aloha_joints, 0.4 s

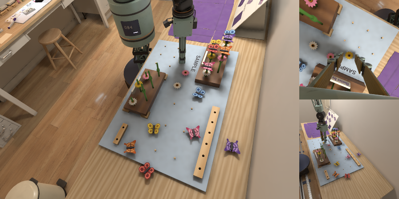R joints -37 38 130 -1 12 130, 492 346 883, 0 0 -100, -100 3 0, 52. Torso joints 158. Base. Camera 1179 317 1531, -53 -17 -83, -7 99 -15
[-0.646, 0.660, 2.270, -0.023, 0.210, 2.273, 0.30, 0.158, 0.000, 0.000, 0.000]

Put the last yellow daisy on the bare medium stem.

[-0.644, 0.667, 2.270, -0.013, 0.202, 2.262, 0.30, 0.158, 0.000, 0.000, 0.000]
